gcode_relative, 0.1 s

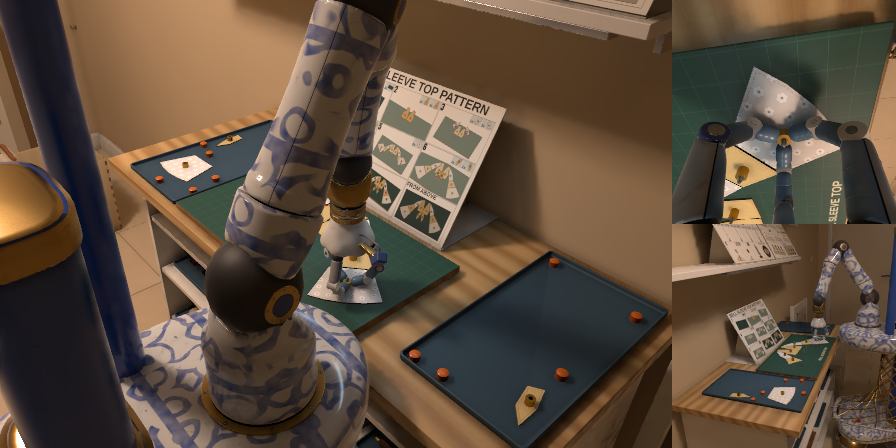R 341 149 21, 1 0 -100, -79 61 -1, 13, tips 0 -14 132, 13 7 132, -12 7 132. Base. Camera -213 -454 693, 55 63 -55, 75 -66 0

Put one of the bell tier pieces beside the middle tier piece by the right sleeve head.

G91 G1 X0.0 Y0.0 Z0.0 A0.0 B0.0 C0.0 S18.7
M100 (thumb) 0.0 -2.5 0.1
M100 (index) 2.0 1.4 0.0
M100 (middle) -2.0 1.3 0.0
